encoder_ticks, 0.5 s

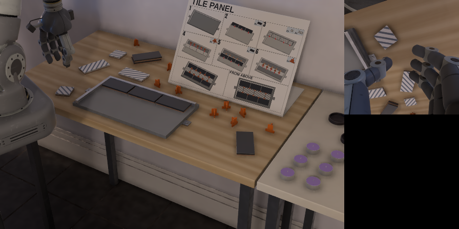R joints -31 25 19 119 -25 44 -46, 372 343 105, 0 0 -100, -6 100 0, 36, tips 0 -31 176, 30 28 178, 0 28 178, -30 28 178. Torso joints 745. Base. Camera -239 -1129 906, 49 67 -56, 80 -60 -2
1695,2332,2268,3399,1763,2554,1530,36,0,-31,176,30,28,178,0,28,178,-30,28,178,745,0,0,2048

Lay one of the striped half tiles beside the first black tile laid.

1737,2343,2305,3443,1728,2502,1376,36,0,-30,176,30,28,178,0,28,178,-30,28,178,745,0,0,2048
